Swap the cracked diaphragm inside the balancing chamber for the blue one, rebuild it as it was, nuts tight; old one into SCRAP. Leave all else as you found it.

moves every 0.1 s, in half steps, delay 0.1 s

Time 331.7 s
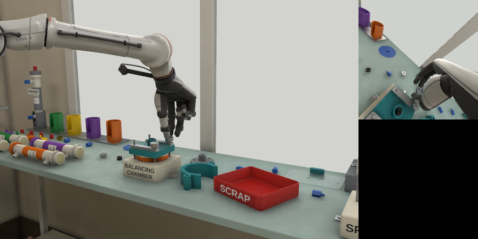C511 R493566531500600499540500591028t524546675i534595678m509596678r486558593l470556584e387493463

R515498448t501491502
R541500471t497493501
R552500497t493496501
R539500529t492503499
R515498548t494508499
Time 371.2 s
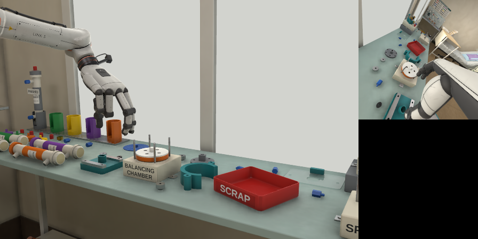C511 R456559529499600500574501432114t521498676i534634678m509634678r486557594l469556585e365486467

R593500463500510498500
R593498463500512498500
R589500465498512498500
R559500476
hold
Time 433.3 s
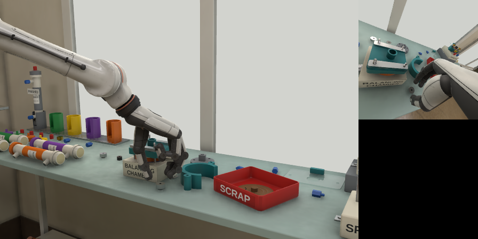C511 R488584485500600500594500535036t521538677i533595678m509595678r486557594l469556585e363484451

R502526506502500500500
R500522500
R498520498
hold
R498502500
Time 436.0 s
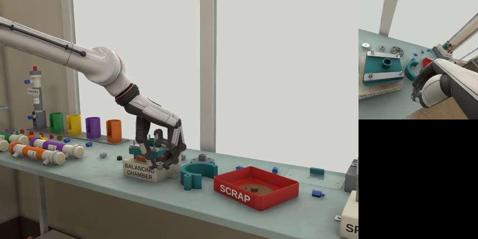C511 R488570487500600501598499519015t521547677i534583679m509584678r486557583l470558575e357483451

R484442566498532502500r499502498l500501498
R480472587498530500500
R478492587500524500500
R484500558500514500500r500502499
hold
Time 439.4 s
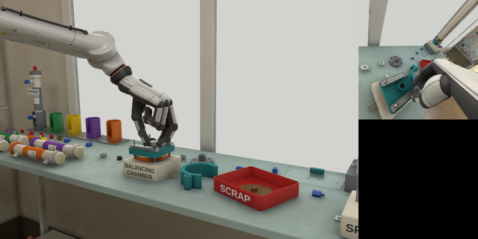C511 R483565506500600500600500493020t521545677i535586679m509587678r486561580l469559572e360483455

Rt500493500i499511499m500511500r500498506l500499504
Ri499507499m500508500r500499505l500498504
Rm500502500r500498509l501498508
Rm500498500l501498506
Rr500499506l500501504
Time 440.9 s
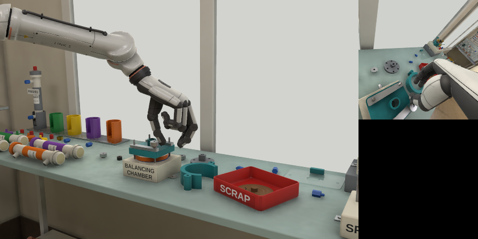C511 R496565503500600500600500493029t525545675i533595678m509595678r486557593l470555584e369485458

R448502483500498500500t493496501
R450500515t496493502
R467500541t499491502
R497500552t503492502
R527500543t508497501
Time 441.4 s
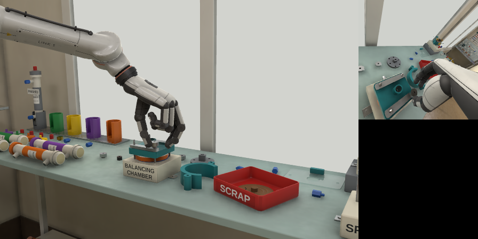C511 R487566506500600500600500494038t513536676i533595678m509595678r486557593l470555584e362484455

R548500515t509503500
R548500485t506509499
R527498457t501511498
R500498444t496510498
R469498453t489504499
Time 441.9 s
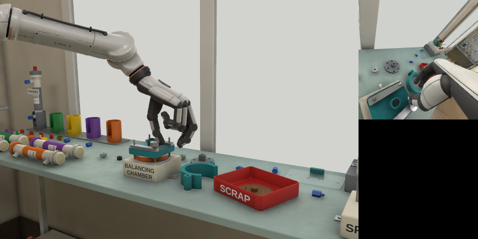C511 R496565503499600500600501493030t530544675i533595678m509595678r486557593l470555584e369485458

R449502479t489496501
R448502515t493492502
R467502541t497490502
R499500552t502491502
R527500545t507496501
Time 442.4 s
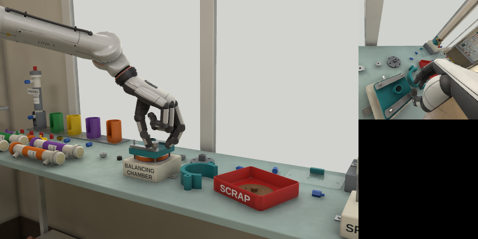C511 R488566507500600500600500494042t513532677i533595678m509595678r486557593l470555584e364484456

R546500515t509503500
R548500485t507509499
R531498457t501512498
R502498444t496510499
R469498451t489509499
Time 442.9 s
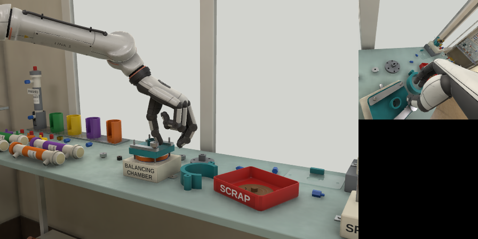C511 R496566504499600500600501493031t532543675i533595678m509595678r486557593l470555584e369485458

R447500476t487499500
R448502515t492493501
R465502541t497490502
R499502552t502490502
R529500545t507494502
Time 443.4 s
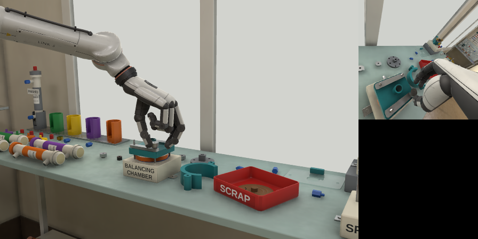C511 R487566507500600500600500494041t511533676i533595678m509595678r486557593l470555584e364484456

R548500517t510502501
R550498483t508509499
R531498455t503513498
R502500442t497511498
R467500451t490509499
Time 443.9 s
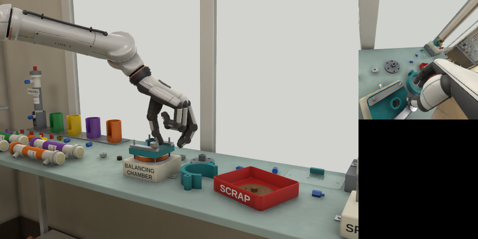C511 R496566505499600501600501493035t534539676i533595678m509595678r486557593l470555584e370486459

R447498476t488499500
R448500515t492493501
R459502537t496490502
R477502529t501490502
Rt505494502
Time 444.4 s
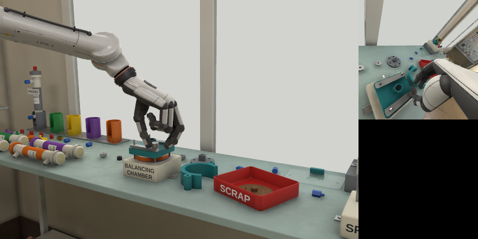C511 R486566505500600500600500494036t516538676i533595678m509595678r486557593l470555584e361484455

Rt505497501
Rt503500500
R504498506t502502500
R517498526
R535498535
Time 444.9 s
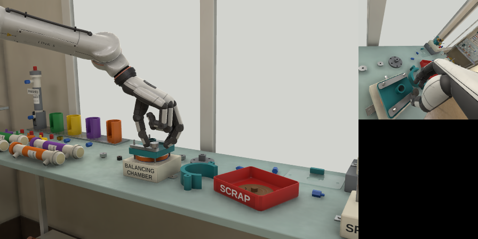C511 R487566508500600500600500494040t520534677i533595678m509595678r486557593l470555584e364484457

R550498513t502505499
R551500481
R531498451t498506498
R500498440t495504499
R465498451t491502499
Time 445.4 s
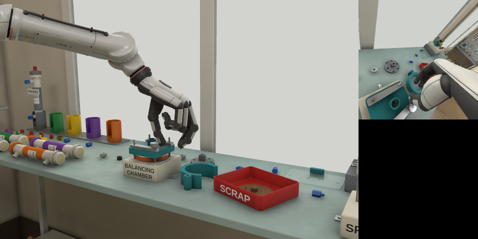C511 R496566503499600500600501493031t525543675i533595678m509595678r486557593l470555584e369485458

R445498480t494497500
R445498518t498496501
R459498539t500496501
R473498529t503497501
R482498511t504499501
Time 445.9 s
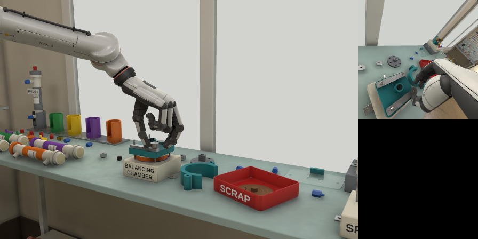C511 R485566505500600500600500494036t519538676i533595678m509595678r486557593l470555584e361484455

hold
Rt501500500
hold
hold
R498494502500498500500
R499470518500492500500
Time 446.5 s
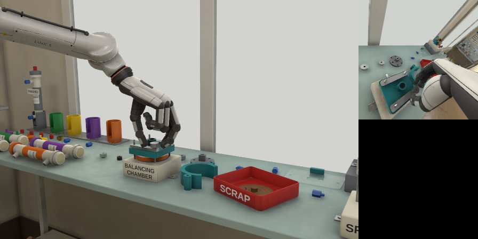C511 R484566506500600500600500494036t521538677i533595678m509595678r486557593l470555584e360484455

R503448536500484500500
R506458562500468500500
R510482582500456500500
R511496594500452500500
R511498598502456500500
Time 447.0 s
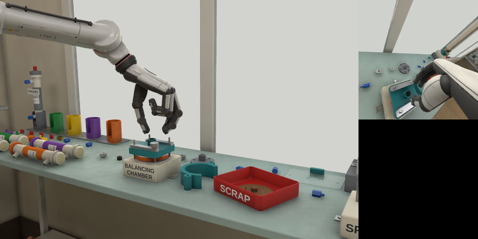C511 R485558518500600499599500516036t521537677i533595678m509595678r486557593l470555584e364484457

R511500598504458498500
R511502596504456498500
R511508596504454500500
R511522590504452500500
R510548572504448500500
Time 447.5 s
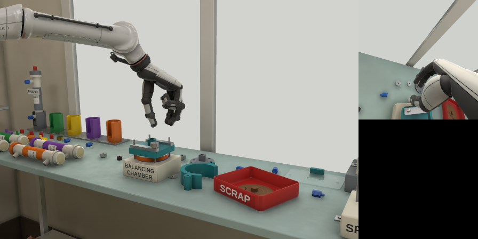C511 R489558545499600499583501555036t521537677i533595678m509595678r486557593l470555584e377489467

R507572552504446500500
R503590526504450500500
R502588506504458498500
R500560498504474500500
R500520498
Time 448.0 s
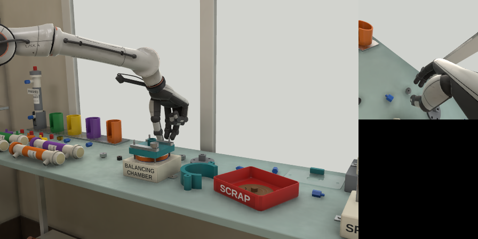C511 R490579557500600499547501588036t521538677i533595678m509595678r486557593l470555584e392498474

hold
hold
hold
hold
R496518510
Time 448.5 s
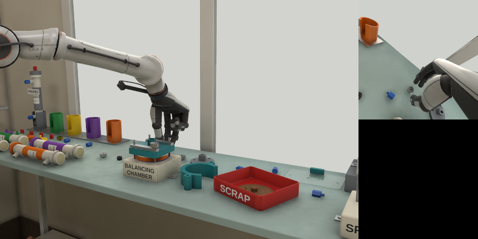C511 R490580557500600500546500589036t521538677i533595678m509595678r486557593l470555584e392498474

R493534518500500498500
R494538514
R498524504
R498520500
R498518498
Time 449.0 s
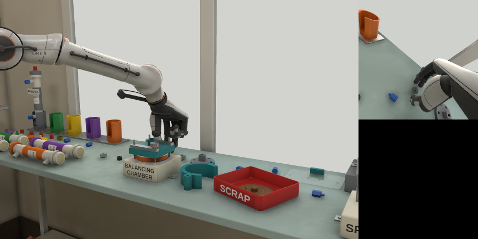C511 R490588560500600500546500589036t521537677i533595678m509595678r486557593l470555584e393499476

R498512498
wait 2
Rt500503500i500498500m500498500
Rt500505500i500495500m500496500
Rm500495500
Rt500505500i500495500m500495500
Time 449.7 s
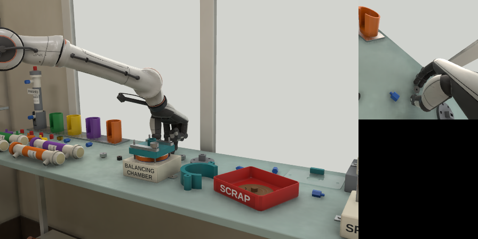C511 R490590560500600500546500589030t521540677i533592678m509592678r486557593l470555584e393499476

Rt500504500i500495500m500495500
Rt500504500i500495500m500495500
Rt500504500i500495500m500495500
Rt500505500i500495500m500495500
Rt500501500i500495500m499500500
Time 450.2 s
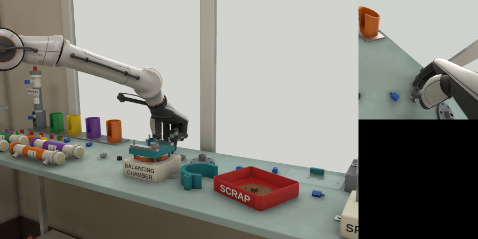C511 R490590560500600500546500589019t521545677i533585678m509585678r486557593l470555584e393499476

Rt500503499i500499499m500499499
Rt501507498i500498499m500497499r500500498l500500499
Rt501511497i499497498m500495498r500500496l501501496
Rt501511497i499496499r500500496
R498490500t501511497i499495498m500495498r500500496l501501496
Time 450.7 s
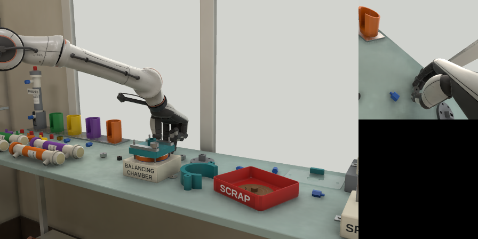C511 R490590560500600500546500589016t521546677i534584678m509584678r486557591l470556582e393499476

R498474500r500500496l501501497
R498440498r500501496l500501497
R498410498500498500500i499495499r500501496l500501497
R498396498500496500500
R496402492m499495498r499501496l500501497
